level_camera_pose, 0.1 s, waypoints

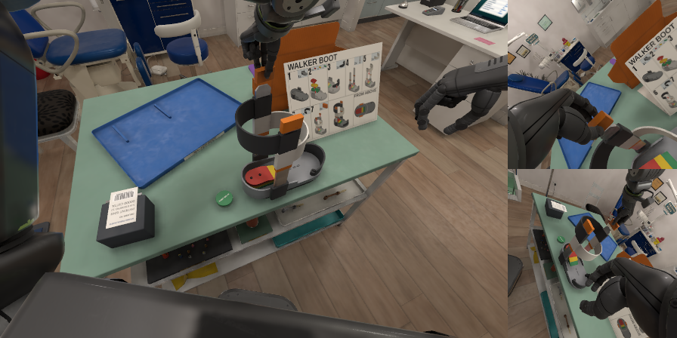R 314 237 264, 9 99 -4, -80 10 59, 23, tips 12 21 104, 20 57 105, 5 57 105, -8 34 56, -18 32 50. L 23 237 442, 0 100 0, 40 0 -92, 9, tips 14 -29 105, 20 -51 105, 5 -49 105, -8 -36 47, -18 -35 43. Base. Head 8 54. Camera 605, 0 81 59, 100 0 0
R578559316509599496420510559023t500500500i500500500m500500500r500500500l500500500 L506559360500600500540500408009t500500500i500500500m500500500r500500500l500500500 B500500500 E500500

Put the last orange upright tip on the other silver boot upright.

R578559316510599496420510559023i500500499 L505559361501600500535500406000t501480492i498510496m499511494 E502500
